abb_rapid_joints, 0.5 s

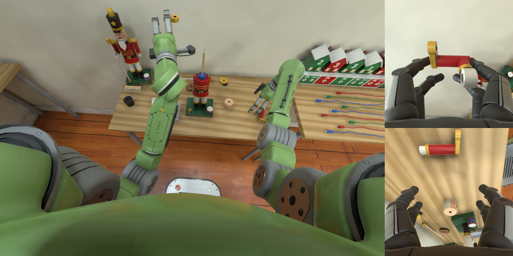R joints 18 21 34 49 57 -129 -130, 598 -316 120, 7 17 -98, -94 33 -2, 118, tips 18 -67 147, 18 66 146, -18 67 146, -18 -67 146. L joints -22 -29 69 95 -26 -65 47, 600 144 494, 98 22 0, 0 0 -100, 67, tips 18 43 147, 18 -39 147, -18 -17 144, -18 17 143. Torso joints 687. Base. Camera 94 4 792, 43 3 -90, 8 -100 0
T_ROB_R: MoveAbsJ [17.8,20.9,34.2,49.0,56.8,-128.7,-130.1], vmax, fine, tool0;
T_ROB_R: g_MoveTo 117.6;
T_ROB_R: Set_thumb [18.1,-67.3,146.8];
T_ROB_R: Set_index [18.4,66.3,146.4];
T_ROB_R: Set_middle [-18.4,67.0,146.5];
T_ROB_R: Set_ring [-18.4,-67.0,146.4];
T_ROB_L: MoveAbsJ [-21.8,-28.9,69.3,95.5,-26.3,-64.5,46.5], vmax, fine, tool0;
T_ROB_L: g_MoveTo 66.7;
T_ROB_L: Set_thumb [18.3,43.2,146.6];
T_ROB_L: Set_index [18.4,-39.5,146.6];
T_ROB_L: Set_middle [-18.4,-17.3,143.5];
T_ROB_L: Set_ring [-18.4,16.9,143.4];
Set_torso [687.2];
Set_base [0.0,0.0,0.0];

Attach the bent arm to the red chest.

T_ROB_R: MoveAbsJ [17.8,20.9,34.6,48.7,56.8,-128.7,-130.1], vmax, fine, tool0;
T_ROB_R: g_MoveTo 118.1;
T_ROB_R: Set_thumb [18.2,-67.5,146.1];
T_ROB_R: Set_index [18.4,66.7,146.3];
T_ROB_R: Set_ring [-18.4,-66.9,146.4];
T_ROB_L: MoveAbsJ [-21.8,-28.6,69.4,95.4,-26.0,-64.8,46.4], vmax, fine, tool0;
T_ROB_L: g_MoveTo 52.0;
T_ROB_L: Set_thumb [18.3,30.9,145.7];
T_ROB_L: Set_index [18.4,-21.6,143.6];
T_ROB_L: Set_middle [-18.4,-18.0,143.4];
T_ROB_L: Set_ring [-18.4,17.4,143.1];
Set_torso [662.4];
Set_base [0.3,-0.1,0.0];
